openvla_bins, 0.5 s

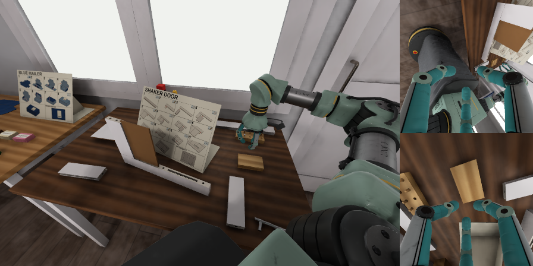R 210 40 642, -1 78 62, -86 32 -41, 31, tips 0 -24 146, 21 12 147, -20 12 146. L -416 113 185, 48 45 75, -17 -79 59, 46, tips 0 31 146, 26 -15 146, -27 -16 146. Base. Head -33 38. Camera 544, 0 -79 -62

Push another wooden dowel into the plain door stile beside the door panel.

136 124 142 128 128 128 39 128 132 128 124 125 128 131 126 128 127 128 128 128 128 128 82 128 128 128 128 128 128 128 128 128 128 128 128 128 128
